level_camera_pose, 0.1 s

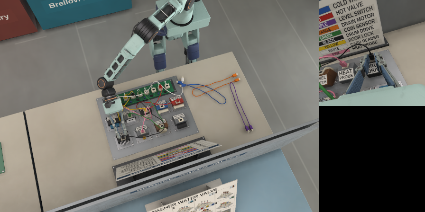R -150 1468 420, 30 40 -87, -95 2 -32, 20. Base. Camera 1550, 3 93 37, 100 -3 0
R462867355530540413405502468020 B500500500

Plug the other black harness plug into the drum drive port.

hold
